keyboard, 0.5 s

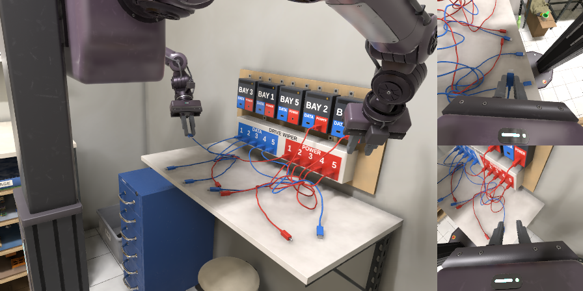R 319 212 664, 9 79 61, 99 0 -15, 27. L -89 324 1114, 22 76 -61, -94 0 -34, 15. Base. Camera 453, 2 31 95, 100 -5 0

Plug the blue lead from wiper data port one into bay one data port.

L> d50 r28 w4 q31 x15
